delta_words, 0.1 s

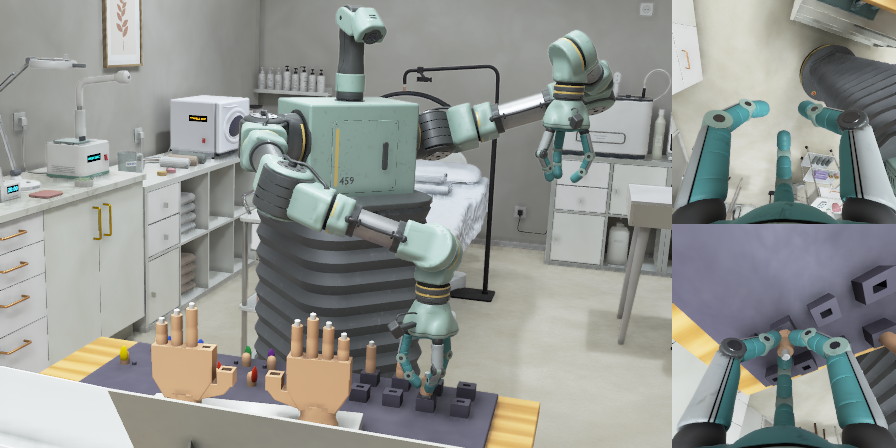R 179 590 1418, 0 100 0, -23 0 97, 13, tips 0 -12 147, 13 7 146, -15 9 146. L 465 265 1738, 0 100 0, -89 0 -46, 39, tips 0 27 147, 24 -14 147, -24 -14 147. Base. Camera 653, 1 22 98, 100 -4 0

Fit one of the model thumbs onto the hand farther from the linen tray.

R left 3 up 44 close 13t500517491i481489488m521487487 L right 0 tipaway 0 open 1i500500500m500500500 B500500500
